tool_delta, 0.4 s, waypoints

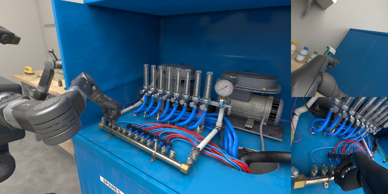R -160 378 716, 0 100 0, 96 0 29, 1, tips 15 38 124, 25 56 126, 6 50 123, -10 42 56, -22 42 51. L -424 175 1139, 84 15 -53, -55 27 -79, 96, tips 15 12 123, 21 -106 124, 4 -106 125, -13 -107 122, -28 -104 102. Camera 1315, 0 34 94, 100 0 0

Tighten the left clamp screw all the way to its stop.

R500500500501499458499t501516494i497488496m500498499r500500500l501500500 L500500500500500500500
